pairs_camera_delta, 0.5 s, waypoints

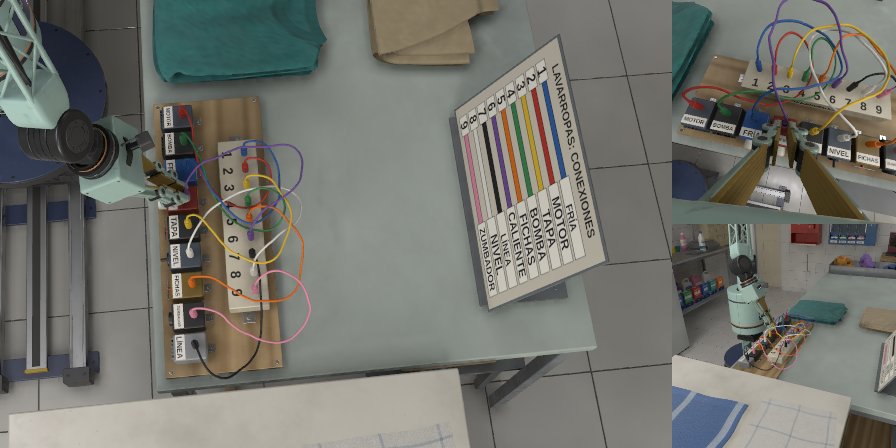R -301 -60 1719, 39 23 89, 19 93 -33, 11. Base. Camera 1686, 4 -34 -94

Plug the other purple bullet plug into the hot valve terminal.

position x=-1 y=+3 z=+9 rotation rx=-0.1 ry=-0.3 rz=+0.1 grip=-11 | base forward=+0 left=+0 turn_left=+0.0
